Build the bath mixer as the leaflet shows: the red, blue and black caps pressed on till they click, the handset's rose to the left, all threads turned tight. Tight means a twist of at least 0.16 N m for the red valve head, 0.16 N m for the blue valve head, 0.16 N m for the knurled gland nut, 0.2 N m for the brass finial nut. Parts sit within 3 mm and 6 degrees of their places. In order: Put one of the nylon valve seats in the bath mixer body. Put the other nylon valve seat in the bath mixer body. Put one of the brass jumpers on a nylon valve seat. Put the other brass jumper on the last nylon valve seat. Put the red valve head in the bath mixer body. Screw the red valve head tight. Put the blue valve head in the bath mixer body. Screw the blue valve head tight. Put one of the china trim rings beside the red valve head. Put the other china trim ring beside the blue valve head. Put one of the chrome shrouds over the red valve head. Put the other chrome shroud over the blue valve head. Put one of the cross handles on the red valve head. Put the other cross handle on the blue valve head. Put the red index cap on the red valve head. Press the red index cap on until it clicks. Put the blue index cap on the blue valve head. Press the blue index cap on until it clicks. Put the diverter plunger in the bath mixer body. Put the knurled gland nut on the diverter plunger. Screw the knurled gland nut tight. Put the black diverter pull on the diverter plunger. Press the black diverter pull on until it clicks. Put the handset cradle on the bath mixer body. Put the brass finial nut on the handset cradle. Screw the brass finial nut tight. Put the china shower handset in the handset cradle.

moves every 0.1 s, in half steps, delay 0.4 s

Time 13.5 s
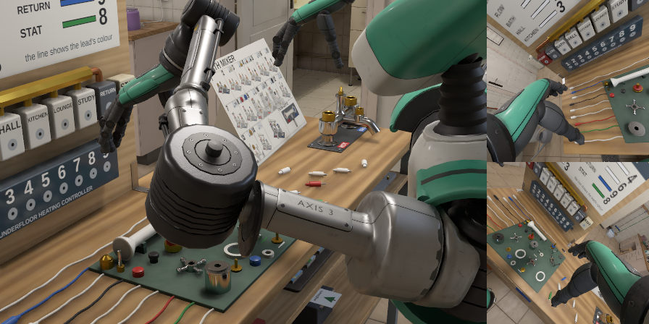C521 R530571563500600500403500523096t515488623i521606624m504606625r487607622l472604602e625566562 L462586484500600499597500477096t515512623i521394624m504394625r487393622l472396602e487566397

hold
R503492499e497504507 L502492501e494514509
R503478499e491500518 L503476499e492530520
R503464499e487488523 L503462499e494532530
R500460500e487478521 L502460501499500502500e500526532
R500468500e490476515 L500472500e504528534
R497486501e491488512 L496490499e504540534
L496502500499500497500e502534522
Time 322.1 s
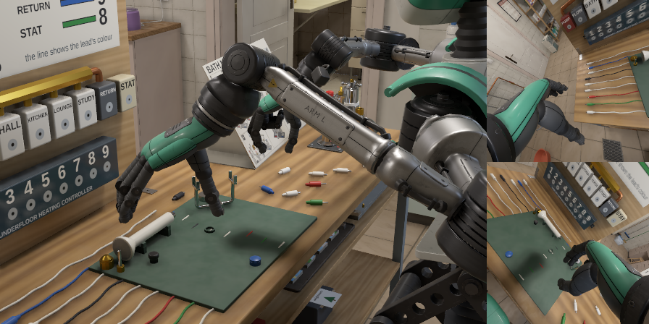C521 R511614553500600501401500516036t515521625i523572625m506573625r490541566l478539559e572579625 L474596448500600500600500498096t515512623i521394624m504394625r487393622l472396602e563579401

R480556436499504502500
R485572455499504502500
R493578475
R496578488e497532490
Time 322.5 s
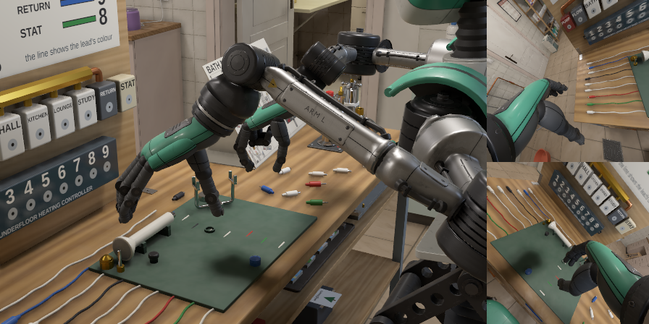C521 R505619532501600501403500522036t515521625i523572625m506573625r490541566l478539559e557579607 L474596448500600500600500498096t515512623i521394624m504394625r487393622l472396602e563579401

R499570497e501526498
R500556500
R500534500
R502516501
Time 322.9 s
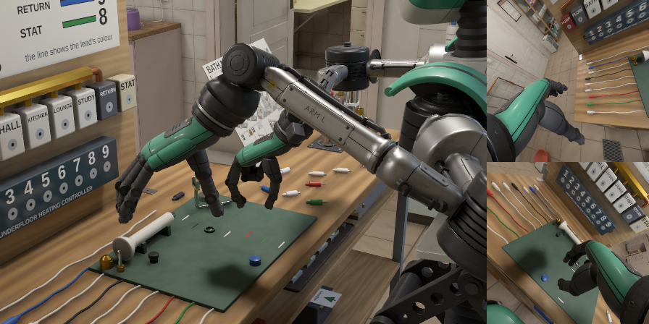C521 R503633526500600501403500524036t515521625i523572625m506573625r490541566l478539559e554587600 L474596448500600500600500498096t515512623i521394624m504394625r487393622l472396602e563579401

hold
hold
hold
hold
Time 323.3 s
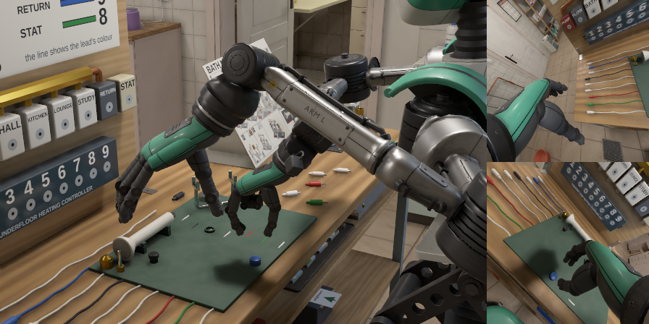C521 R502643525500600501403500524036t515521625i523572625m506573625r490541566l478539559e555590600 L474596448500600500600500498096t515512623i521394624m504394625r487393622l472396602e563579401

R500516500
R500536500
R500550500
R501554503
R502546501e503516497
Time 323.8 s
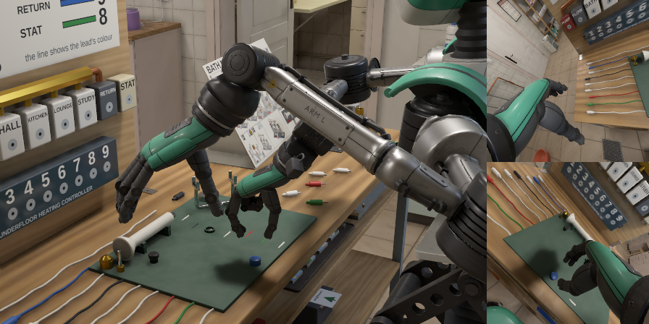C521 R503645526500600500403500524036t515521625i523572625m506573625r490541566l478539559e555591600 L474596448500600500600500498096t515512623i521394624m504394625r487393622l472396602e563579401

R500532500e501508496
R500516500
hold
hold
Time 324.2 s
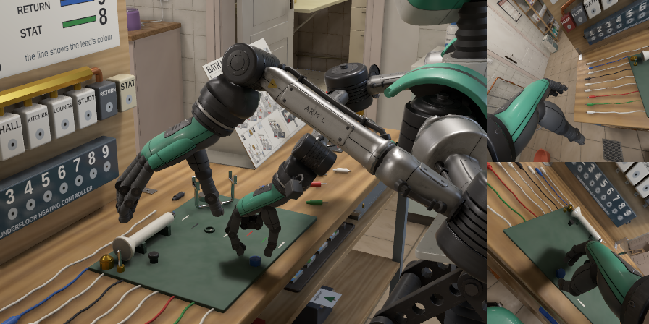C521 R503655526500600500403500524036t515521625i523572625m506573625r490541566l478539559e556596599 L474596448500600500600500498096t515512623i521394624m504394625r487393622l472396602e563579401

hold
hold
hold
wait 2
Rt500506500i500495500m500494500
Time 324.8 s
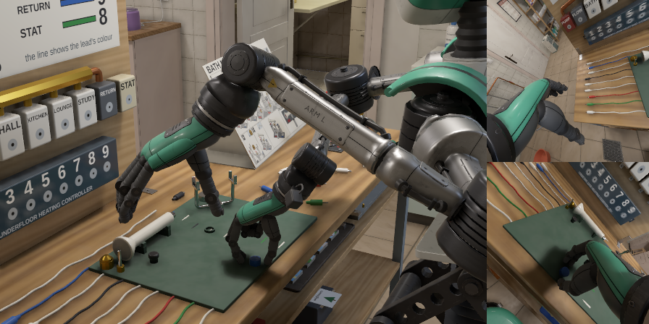C521 R503658526500600500403500524036t515521625i523572625m506573625r490541566l478539559e556596599 L474596448500600500600500498096t515512623i521394624m504394625r487393622l472396602e563579401

Rt500512500i500490500m500488500
Ri500489500
Rt500505499i500498500m500498499
Rt500508497i500498499m500497498r500500497l501500498
Rt501511496i500497498m500495497
R502492501t500509498i499495499r500500497l501500497
R502478501r500500497
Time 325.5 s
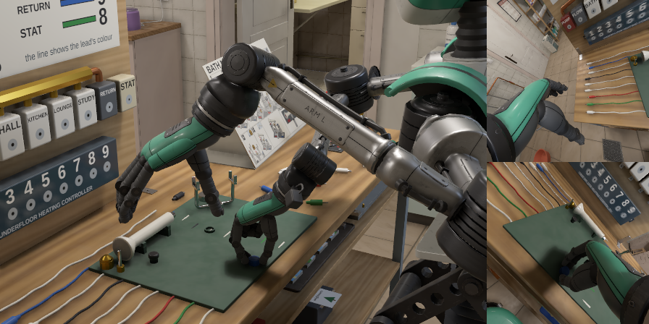C521 R503657526500600500403500524018t516531624i523564625m506564625r490541566l478539559e556596599 L474596448500600500600500498096t515512623i521394624m504394625r487393622l472396602e563579401

R500456500l500500498
R500434500t500509498m499494499r500500497l500500498
R500418500t501509497l500501498e495462507
R500408500m500494498r500501497l500501498e494456504
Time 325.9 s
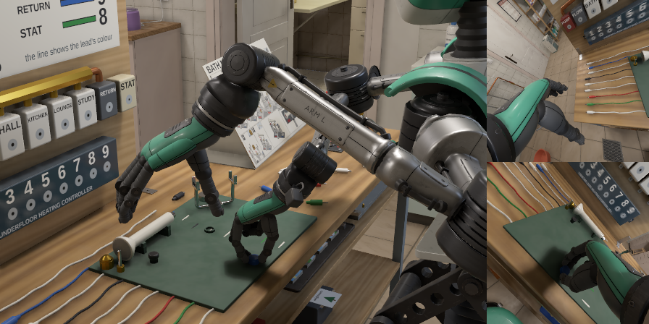C521 R503654526500600500403500524015t515533624i523563625m507563625r490541562l479540556e556595600 L474596448500600500600500498096t515512623i521394624m504394625r487393622l472396602e563579401

R501406507498502499500e498454510
R507408520498504499500i500495499r500501498l500501498e504460517
R513414533501504498500
R516422545501506498500t500509497r499501498l500501498
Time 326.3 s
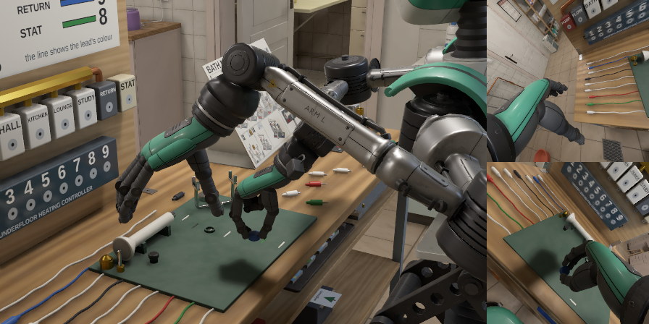C521 R503639526500600500403499524015t516533624i523563625m506562625r490541559l479540554e555588601 L474596448500600500600500498096t515512623i521394624m504394625r487393622l472396602e563579401

R516436545500506500500
R513452538500506500500
R508472523
hold
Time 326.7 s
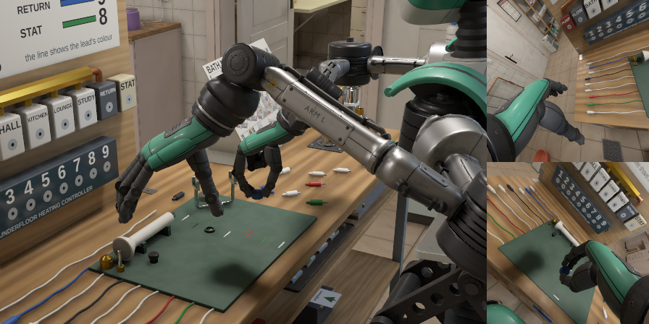C521 R505620532500600500404500527015t516532624i524562625m507562625r490542557l478542552e557581606 L474596448500600500600500498096t515512623i521394624m504394625r487393622l472396602e563579401

R500498500
hold
hold
hold
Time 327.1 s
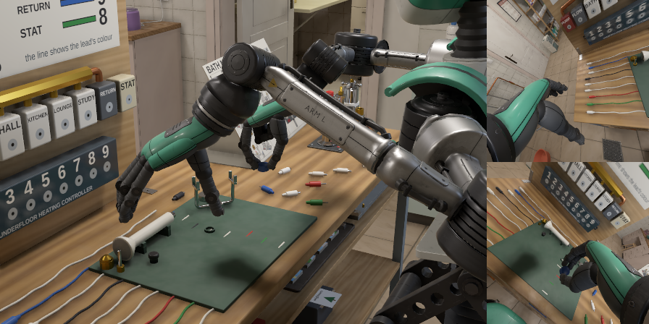C521 R507613538500600499405500530015t516532624i524562625m507562625r490542556l478542551e559578610 L474596448500600500600500498096t515512623i521394624m504394625r487393622l472396602e563579401

R507500520500502500500
R515500543500506500500
R526498569500510500500e539498552
R533498589500512500500e554500565
R537500601500514500500e567504570
